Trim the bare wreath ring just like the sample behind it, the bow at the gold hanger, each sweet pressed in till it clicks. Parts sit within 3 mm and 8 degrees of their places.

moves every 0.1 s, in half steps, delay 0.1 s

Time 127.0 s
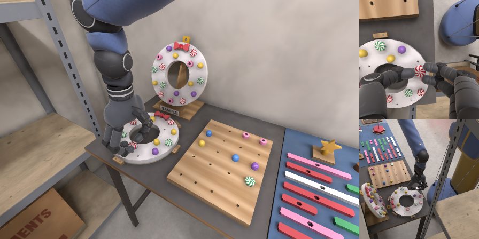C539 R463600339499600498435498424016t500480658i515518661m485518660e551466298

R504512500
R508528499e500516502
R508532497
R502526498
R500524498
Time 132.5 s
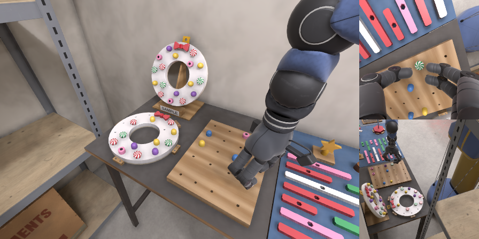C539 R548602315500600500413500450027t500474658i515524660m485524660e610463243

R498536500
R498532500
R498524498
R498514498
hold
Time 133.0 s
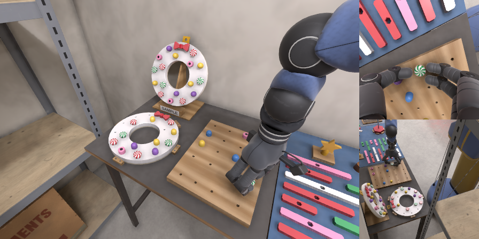C539 R549610315500600500413500450027t500474658i515524660m485524660e610469245

hold
Rt500505500i500496500m500496500
R498498500
Rt500505500i500496500m500495500
Ri500496500m500495500
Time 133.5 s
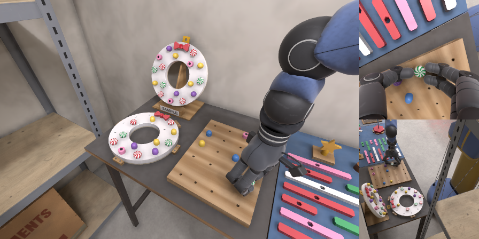C539 R549611315500600500413500450020t500479658i515521660m485521660e610469245

Rt500502500i500496500m500495500
Rt500498500i500499500m500500501
Rt500504497i500496498m500496498
Rt500511493i500491495m500491494
R498496498t500513493i500490495m500489494
R498488498t500509496i500492496m500492496
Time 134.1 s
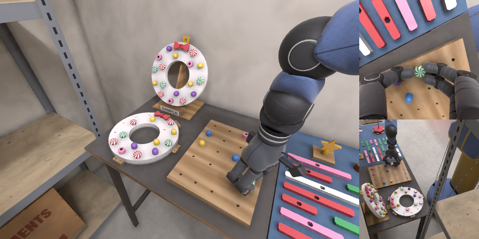C539 R549611315500600500413500450016t500480657i515518660m485518660e610469245

R498480500t500510496i500491496m500490496e500486498
R498468500m500490495
R494460500t500509496
R483458507m500491495
R469460514498496500500t500508496i500492496
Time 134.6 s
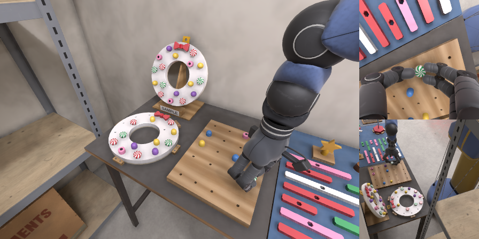C539 R548605315500600501413500450016t500480658i515518660m485519661e610465244

R450468528498494500500
R431476542500494500500t500508497e462492555
R420486548500496500500t500507497e453494566
R412490553500494500500e446500573
R408494553500494500500e440506575
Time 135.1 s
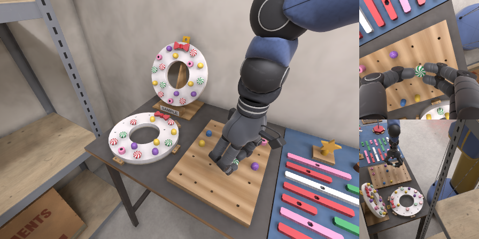C539 R534598324500600500415500447016t500480658i515518660m485519661e601461256

R406496552500494500500e434508575
R408498553500494500500e433510571
R408498553500494502500e435512565
R408498553500494502500e431512564
R408498553502494500500e427510562
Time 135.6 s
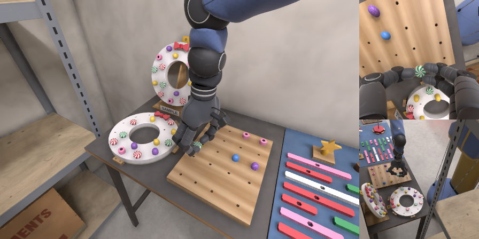C539 R510598339499600499418499442016t500480658i515518660m485518661e583462276

R408496553502494500500
R408496553
R408498553500496502500
R410498553500494500500e418512551
R408498553502494500500t500507497e412508549
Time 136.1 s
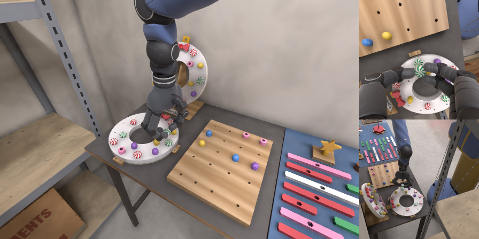C539 R486598354499600499421498439016t500480658i515518660m485518661e562465292

R406496554502494500500
R408496551502494500500
R410496553502494500500
R410498553502494500500
R410500551500494500500e400512532
